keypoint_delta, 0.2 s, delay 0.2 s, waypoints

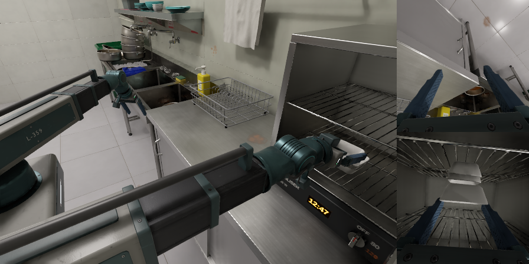R 382 345 450, 82 31 48, -50 0 86, 74. L -335 488 979, 10 91 41, -97 0 23, 80. Camera 1431, -1 53 85, 100 3 0

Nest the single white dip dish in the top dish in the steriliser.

R539509523493500511508500487 L499501500501500500501499500
